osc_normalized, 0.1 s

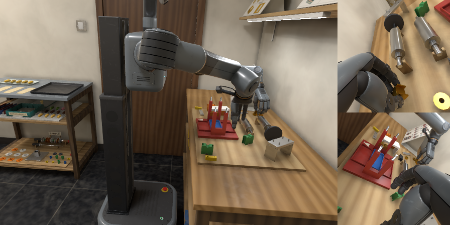R 439 -213 923, 1 1 -100, 26 97 1, 71, tips 17 3 124, 28 90 125, 6 90 125, -17 90 121. L 684 206 820, 0 -1 -100, -28 96 -1, 16, tips 17 -30 123, 25 -63 125, 6 -62 125, -14 -59 120. Base. Camera 200 -1069 1283, -4 93 -37, 100 6 4

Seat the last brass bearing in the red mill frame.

[0.000, 0.000, 0.000, 0.000, 0.000, 0.000, -0.48, 0.000, 0.000, 0.000, 0.000, 0.000, 0.000, 0.000, 0.000, 0.000, 0.000, 0.000, 0.000, 0.001, 0.000, -0.003, 0.004, -0.013, 0.000, 0.97, 0.000, 0.000, 0.000, 0.000, 0.000, 0.000, 0.000, 0.000, 0.000, 0.000, 0.000, 0.000, 0.000, 0.000, 0.000]
